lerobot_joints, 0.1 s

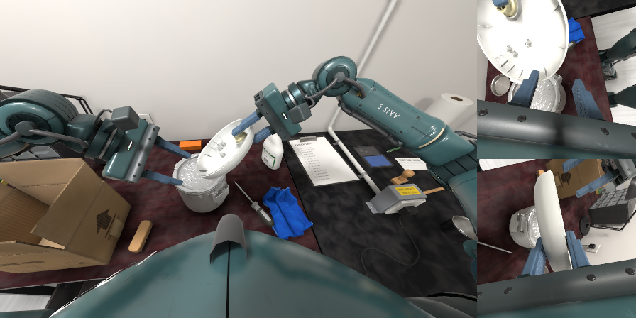R joints 69 44 -57 115 -75 66 -108, 404 -26 335, -2 78 -63, 14 62 77, 31. L joints 78 71 -70 137 -76 57 -48, 338 116 307, 14 -67 -73, -90 21 -37, 53. Torso joints 403. Base. Head -2 47. Camera 109 -4 580, 68 -3 -74, -4 -100 0
{"right_j1.pos": 69.2, "right_j2.pos": 44.0, "right_j3.pos": -57.2, "right_j4.pos": 114.9, "right_j5.pos": -74.5, "right_j6.pos": 65.9, "right_j7.pos": -107.8, "right_grip.pos": 29, "left_j1.pos": 78.5, "left_j2.pos": 71.0, "left_j3.pos": -70.0, "left_j4.pos": 136.8, "left_j5.pos": -75.6, "left_j6.pos": 56.9, "left_j7.pos": -47.9, "left_grip.pos": 48, "t1.pos": 402.6, "forward.pos": 0.0, "left.pos": 0.0, "turn_left.pos": 0.0, "pan.pos": -2.5, "tilt.pos": 47.4}

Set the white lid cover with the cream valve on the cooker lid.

{"right_j1.pos": 64.9, "right_j2.pos": 47.0, "right_j3.pos": -55.1, "right_j4.pos": 114.6, "right_j5.pos": -70.5, "right_j6.pos": 62.5, "right_j7.pos": -106.8, "right_grip.pos": 26, "left_j1.pos": 79.9, "left_j2.pos": 71.5, "left_j3.pos": -70.7, "left_j4.pos": 139.4, "left_j5.pos": -83.6, "left_j6.pos": 57.4, "left_j7.pos": -33.8, "left_grip.pos": 63, "t1.pos": 402.7, "forward.pos": -0.1, "left.pos": 0.0, "turn_left.pos": 0.0, "pan.pos": -2.5, "tilt.pos": 47.4}
